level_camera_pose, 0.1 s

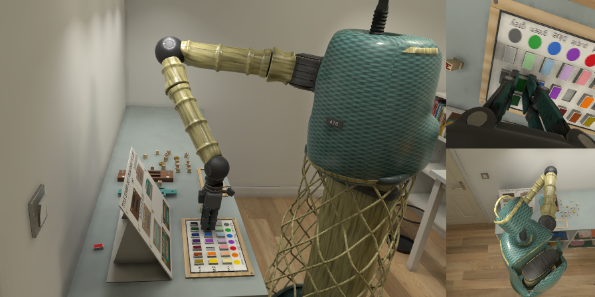R 12 760 1140, -6 100 4, 15 5 -99, 18. Base. Camera 799, 3 37 93, 100 -9 0
R503690535494600504515505401018 B500500500

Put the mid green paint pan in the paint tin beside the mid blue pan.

R503691534494600504515505401000
